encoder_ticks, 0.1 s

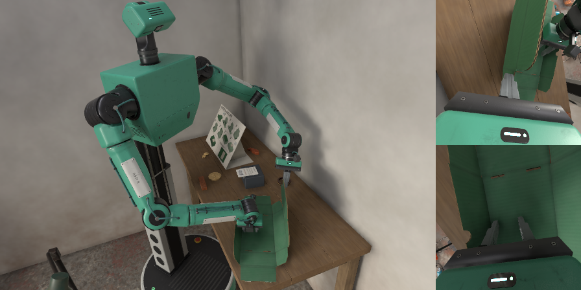R joints 22 5 -58 70 42 -71 -73, 423 69 17, -17 31 -93, 88 48 0, 44. L joints 30 53 -56 99 72 -61 -26, 506 258 180, 5 -40 -92, -86 -48 16, 0. Torso joints 875. Base. Camera 911 -731 1016, -54 68 -50, 81 57 -9
2296,2110,1384,2839,2529,1243,1215,44,2392,2646,1406,3177,2873,1348,1757,0,875,0,0,2048

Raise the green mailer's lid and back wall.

2295,2102,1382,2812,2525,1263,1206,44,2379,2655,1393,3211,2924,1341,1774,0,874,0,0,2048
